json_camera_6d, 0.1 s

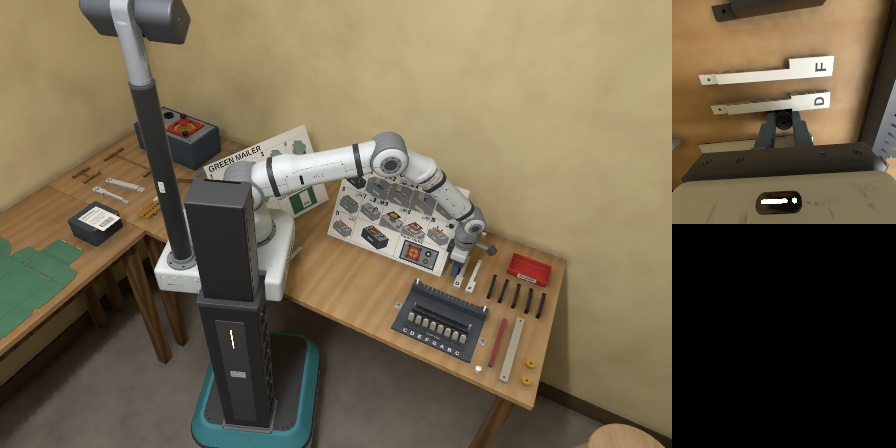R 398 153 1621, -6 73 68, -46 58 -67, 22. Base. Camera 2012, 5 -73 -68
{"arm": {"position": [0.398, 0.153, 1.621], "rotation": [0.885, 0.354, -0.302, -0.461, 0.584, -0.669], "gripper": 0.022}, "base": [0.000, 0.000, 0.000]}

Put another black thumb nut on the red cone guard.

{"arm": {"position": [0.399, 0.137, 1.606], "rotation": [0.885, 0.354, -0.302, -0.461, 0.583, -0.668], "gripper": 0.000}, "base": [0.000, 0.000, 0.000]}
